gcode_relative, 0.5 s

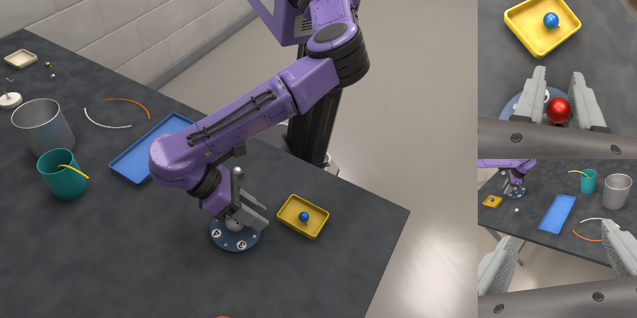R 372 -28 366, 37 82 -44, 91 -41 2, 94. L 359 623 42, -66 35 -67, 25 94 24, 28. Camera 507 974 636, -20 -64 -75, -95 31 -1

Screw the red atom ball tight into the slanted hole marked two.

T1 G91 G1 X-0.2 Y-0.7 Z0.0
T2 G91 G1 X16.8 Y-4.0 Z17.1 A0.0 B0.0 C0.0 S26.9
